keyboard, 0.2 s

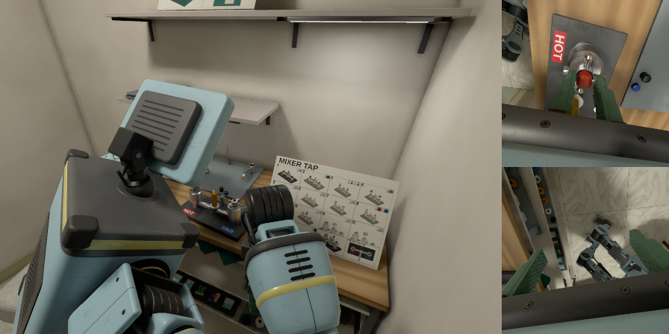R 33 469 313, 0 100 0, -30 0 -95, 110. L -223 545 803, 0 100 0, 49 0 87, 25. Base. Camera 687, 1 51 86, 100 -1 0

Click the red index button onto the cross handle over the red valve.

L> z7
